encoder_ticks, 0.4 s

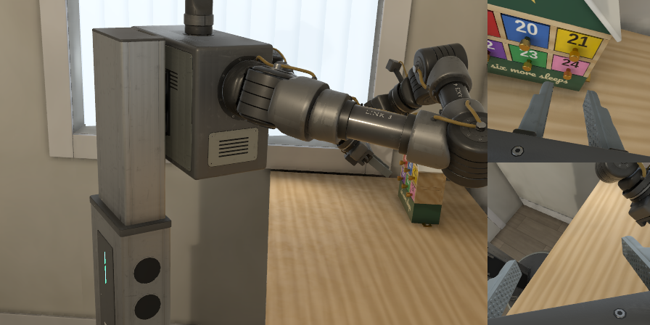R joints 74 59 -49 130 -65 32 -102, 392 -175 329, -11 78 -62, 99 12 -1, 110. L joints 83 15 -105 99 -27 -45 -64, 619 -40 140, 67 -45 -59, -56 -83 1, 34. Torso joints 714. Base. Camera -557 -1207 693, 49 81 -32, 86 -51 4
2889,2719,1488,3522,1307,2408,889,110,2987,2221,854,3179,1740,1535,1322,34,714,0,0,2048

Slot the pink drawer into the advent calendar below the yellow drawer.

2887,2722,1487,3521,1307,2408,884,110,3050,2230,913,3247,1585,1534,1446,34,715,0,0,2048
